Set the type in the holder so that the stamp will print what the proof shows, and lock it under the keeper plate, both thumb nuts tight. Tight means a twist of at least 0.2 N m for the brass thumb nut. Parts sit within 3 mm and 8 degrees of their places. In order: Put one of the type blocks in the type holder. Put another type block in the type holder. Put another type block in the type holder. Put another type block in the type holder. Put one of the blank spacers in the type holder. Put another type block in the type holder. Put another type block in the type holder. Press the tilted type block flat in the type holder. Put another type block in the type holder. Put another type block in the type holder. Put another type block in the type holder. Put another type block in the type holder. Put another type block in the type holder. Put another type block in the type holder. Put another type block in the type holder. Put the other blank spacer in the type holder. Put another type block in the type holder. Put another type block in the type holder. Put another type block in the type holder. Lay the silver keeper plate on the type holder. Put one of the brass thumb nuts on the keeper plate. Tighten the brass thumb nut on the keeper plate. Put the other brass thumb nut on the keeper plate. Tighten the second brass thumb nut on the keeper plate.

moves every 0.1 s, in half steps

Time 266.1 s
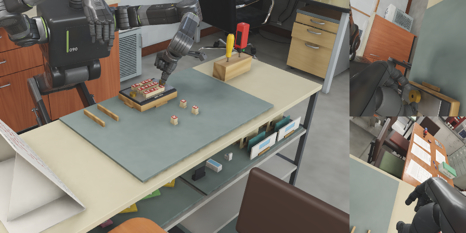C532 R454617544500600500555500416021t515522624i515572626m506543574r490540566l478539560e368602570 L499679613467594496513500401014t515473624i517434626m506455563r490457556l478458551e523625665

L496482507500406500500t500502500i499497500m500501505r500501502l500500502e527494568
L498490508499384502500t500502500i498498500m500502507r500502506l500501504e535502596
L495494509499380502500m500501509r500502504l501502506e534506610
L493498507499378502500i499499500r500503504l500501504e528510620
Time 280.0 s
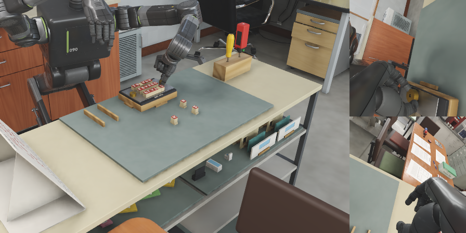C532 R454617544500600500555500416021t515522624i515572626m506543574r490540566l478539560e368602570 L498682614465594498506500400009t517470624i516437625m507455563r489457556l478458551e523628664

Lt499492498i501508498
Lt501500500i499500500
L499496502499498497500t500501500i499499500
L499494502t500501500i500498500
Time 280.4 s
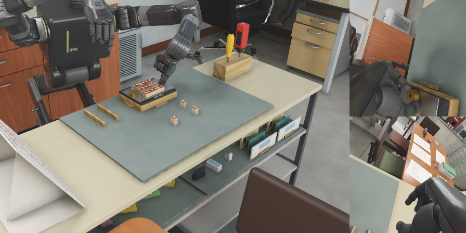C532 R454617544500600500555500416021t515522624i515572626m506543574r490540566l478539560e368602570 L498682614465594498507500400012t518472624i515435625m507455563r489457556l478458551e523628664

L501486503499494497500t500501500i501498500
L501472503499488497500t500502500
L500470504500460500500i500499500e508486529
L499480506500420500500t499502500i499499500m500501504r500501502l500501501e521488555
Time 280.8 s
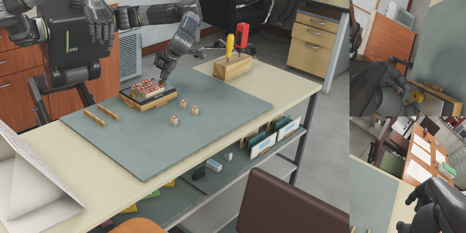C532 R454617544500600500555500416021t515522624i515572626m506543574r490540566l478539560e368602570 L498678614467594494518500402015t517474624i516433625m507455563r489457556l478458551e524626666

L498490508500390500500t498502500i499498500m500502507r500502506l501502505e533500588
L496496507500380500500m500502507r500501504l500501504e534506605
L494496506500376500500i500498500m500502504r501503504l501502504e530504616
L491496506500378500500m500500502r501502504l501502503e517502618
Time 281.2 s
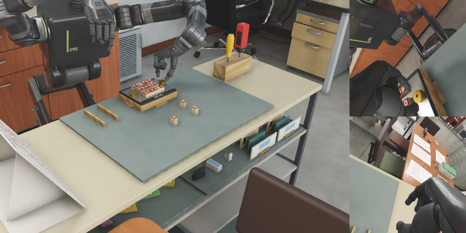C532 R454617544500600500555500416021t515522624i515572626m506543574r490540566l478539560e368602570 L498677614482594472583500444016t516476624i515431625m507458570r490459561l478460556e530625686

L491498504499376502500m500500502l501501503e512506619
L492496502497376501500m500500502r500500502e502504609
L493496500497386501500m500500502r500500502
L491496499497400501500l500500501e491492565
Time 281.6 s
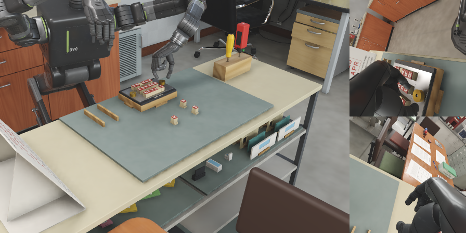C532 R454617544500600500555500416021t515522624i515572626m506543574r490540566l478539560e369602570 L498677614506594468599499515017t516476624i515430625m507458572r491460564l479461558e530626708

L492496498497410501500m500499501r499499501e487478544
L492496498497420501500e486470527
L492496498498426499500m500499501r500499501e493484507
L492498498500430500500e501498494
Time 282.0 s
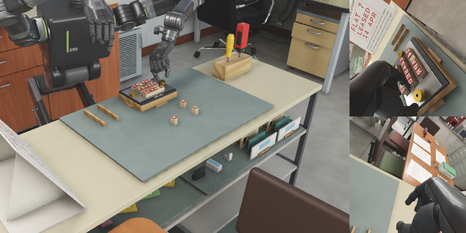C532 R454618544500600500555500416021t515522624i515572626m506543574r490540566l478539560e369602570 L498677614525594477569499573017t516476624i515430625m507457573r490460566l479461559e528621714

L495498497500428500500e505502480
L496498495498424499500
L496496495498418499500
L496494495498412499500
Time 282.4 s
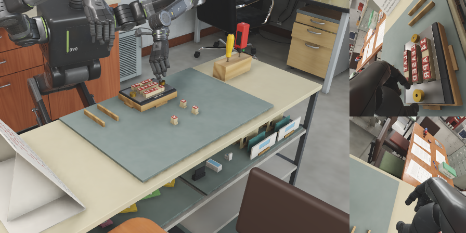C532 R454618544500600500555500416021t515522624i515572626m506543574r490540566l478539560e369602570 L498677614533594493523499597017t516476624i515430625m507457574r490459566l479461559e528619707

L497496493500402500500
L500498493500392500500
L500498493500384500500e450440367
L501498494501380498500
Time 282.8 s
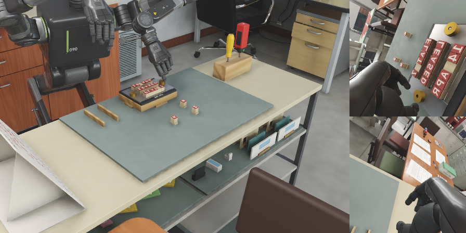C532 R454617544500600500555500416021t515522624i515572626m506543574r490540566l478539560e369602570 L498677613529594516453499588017t516476624i515430625m507457574r490459566l479461559e522608685

L503500495501378498500e440468379
L504506498501384498500
L503514502501410498500
L501520503503440499500
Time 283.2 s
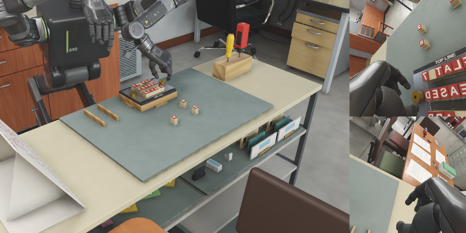C532 R454618544500600500555500416021t515522624i515572626m506543574r490540566l478539560e369602570 L498679613510594531405500531017t516476624i515430625m507457574r490459566l479461559e513605665

L501518503503470499500
L499512502
Le498498496
hold
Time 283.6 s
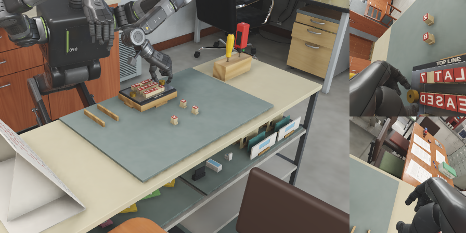C532 R454617544500600500555500416021t515522624i515572626m506543574r490540566l478539560e368602570 L498682613506594534402500518017t516476624i515430625m507457574r490459566l479461559e512606661

L499498502
hold
hold
Lt500496500i500504500
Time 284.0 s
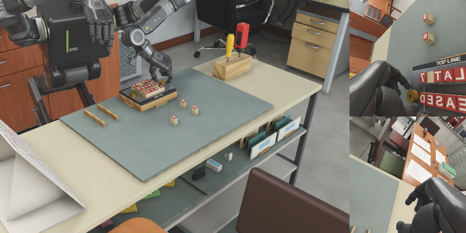C532 R454618544500600500555500416021t515522624i515572626m506543574r490540566l478539560e368602570 L498682613506594534402500519017t516476624i515430625m507457574r490459566l479461559e512606661

L499500502497502501500
Li500504500
L499500502500502500500t499497500i500504500
L499498502500504500500t499497500i500504500
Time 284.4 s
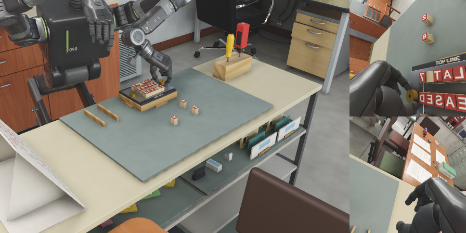C532 R454617544500600500555500416021t515522624i515572626m506543574r490540566l478539560e368602570 L498682613507594533402500520011t515472624i515435625m507457574r490459566l479461559e512606662

L499498502500508500500t500496499i500504499r500500499
L496498502500538500500t501489497i502511497m500500498r500500497l500499498
L495498504500578500500t502482494i503517494m500500497l501500497e525496551
L494498506500608500500t502482494i503518494m500500497r500500497l501499497
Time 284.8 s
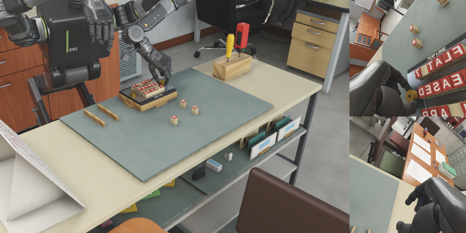C532 R454618544500600500555500416021t515522624i515572626m506543574r490540566l478539560e369602570 L498682613518594529416499554009t516471624i516437625m507457571r490459564l479461557e515605667

L494498506500618500500t502481494i503519494m500500497r500500497l501499498e551516601
L494498506500620500500t501481494m500500497l501500498e555530620
L495498509499620502500m500500497r500500497l500500498e555550637
L497498510499612502500m500500497l500500498e544558635
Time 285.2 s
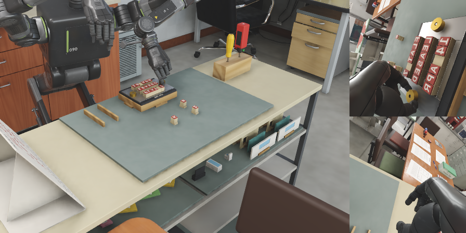C532 R454617544500600500555500416021t515522624i515572626m506543574r490540566l478539560e369602570 L498682613533594507483499598009t516470624i516437625m507457568r491460560l479460554e525611689

L498498508499600502500m500500497r499500497l500500498e531558618
L499498506499590502500e518552593
L499500506499582502500i502518493m500500497r500499498l500499498
L500498504499576502500e510550548
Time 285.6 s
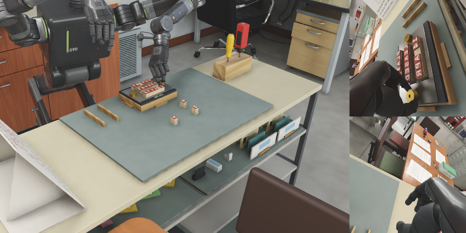C532 R454617544500600500555500416021t515522624i515572626m506543574r490540566l478539560e369602570 L498682614530594486543500590009t516470624i515437625m507457564r490459558l479460552e529621709

L500498504500572500500t500482495m500499498r500499498e513560529
L502498504500574500500e513562513
L502498504498576499500t500481494m499499499r499499499l500499499e514558497
Re505504499 L502498504498578499500e511552481
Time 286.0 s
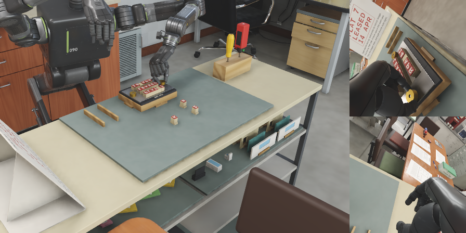C532 R454618544500600500555500416021t515522624i515572626m506543574r490540566l478539560e369602570 L498682614519594472581500558009t516470624i515437625m506455563r490458556l478459551e531633713

L503498502501586498500e512552461
L505498503501600498500
L504498500500616500500
L504498500500622500500
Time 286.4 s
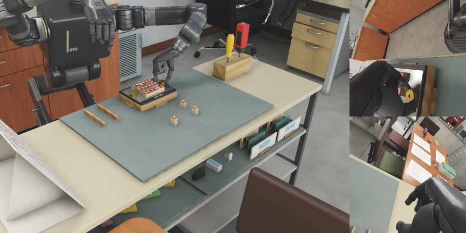C532 R454617544500600500555500416021t515522624i515572626m506543574r490540566l478539560e369602570 L498682614497594466600500491009t515470624i515436625m506455562r490458556l478458551e533640703

L504498498501622498500
L504498498501622498500e483492375
L502498497501618498500
L500496496502608497500e470486392
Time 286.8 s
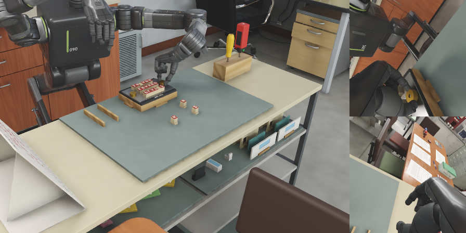C532 R454617544500600500555500416021t515522624i515572626m506543574r490540566l478539560e369602570 L499682614472593478561500421009t515470624i515436625m506455562r490458556l478458551e531640680

L500498496502598497500e467474408
L499496497502570497500e471458436
L498496499502536497500
hold
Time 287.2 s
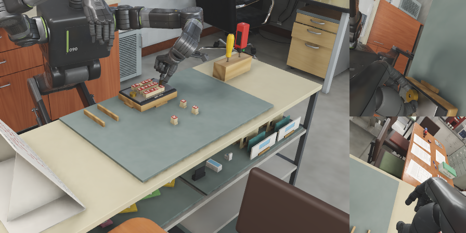C532 R454617544500600500555500416021t515522624i515572626m506543574r490540566l478539560e369602570 L499682614466594491526500403009t516470624i515436625m506455562r490458556l478458551e527635668

hold
hold
Lt500487496i502513496r500499500
L496496502501498498500t500496499i501504499r500499500
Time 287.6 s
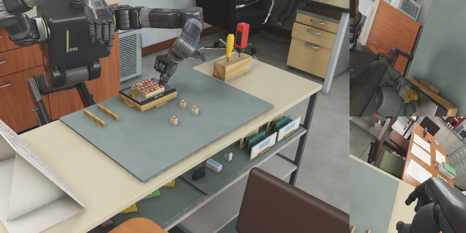C532 R454617544500600500555500416021t515522624i515572626m506543574r490540566l478539560e368602570 L499682614467594491525500403009t516470624i515436625m506455562r490458556l478458551e526635668

Lt500501500i500499500r500501500
L497492501500496500500t500501500r500501500
L499478502500492500500t500501500i500498500
L498468503500482500500t500502500i500498500
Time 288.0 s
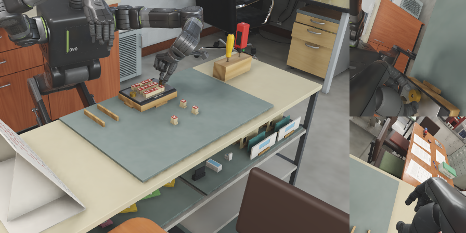C532 R454617544500600500555500416021t515522624i515572626m506543574r490540566l478539560e368602570 L499680614467594490530500405012t516472624i515434625m506455562r490458556l478458551e526634668

L497472505498444499500t500504500i500497500m500500501r500500501l500500501e515492540
L496484507498406499500i500497500m500501506r500500503l500501503e527496579
L495492509500384500500t499502500m500500507r500501504l501503504e530500605
L493496507502380501500m500500506r500501507l500501504e525506613
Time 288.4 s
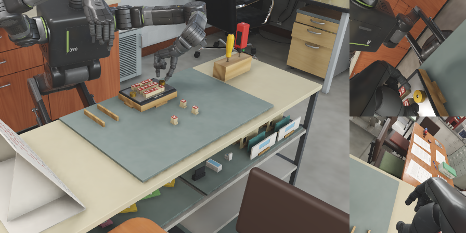C532 R454617544500600500555500416021t515522624i515572626m506543574r490540566l478539560e369602570 L498677614481594473580499441017t516476624i515431625m506456568r490459560l478460554e531633682

L492498505499378502500m500500502e516506615
L492496502499378502500m500500502r500500504l500500502e507500615
L492496502499386502500m500500502r500500502
L491498499499390502500r500500502l501500502
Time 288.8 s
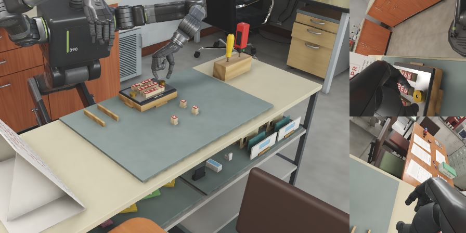C532 R454617544500600500555500416021t515522624i515572626m506543574r490540566l478539560e369602570 L498677614506594468598499518018t515476624i515430625m506456571r490460565l478460557e532633704

Re503502499 L491498499497402501500m500500502e492488563
L492496498497412501500m500500502l500500502
L492496498498420499500m500500502
L492498498498422499500m500500502
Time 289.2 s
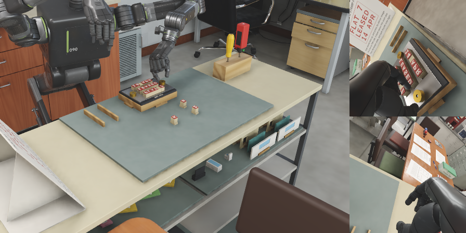C532 R454617544500600500555500416021t515522624i515572626m506543574r490540566l478539560e369603570 L498677614524594477570499571017t515476624i515430625m506456573r490460566l478460559e530631713

L495498497498422499500
L495496497499422502500
L496496495500418500500l501501501
L496496495500410500500
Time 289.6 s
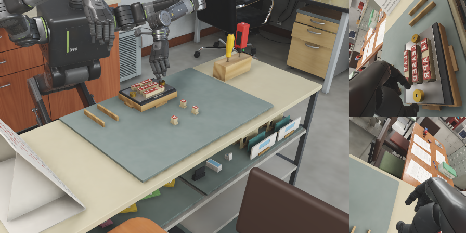C532 R454617544500600500555500416021t515522624i515572626m506543574r490540566l478539560e369603570 L498677614533594494522499598017t515476624i515430625m506457574r490460566l479461559e530625708

L497496493498404499500
L498498492498394499500
L500498493501384498500
L501498494501378498500e453454361
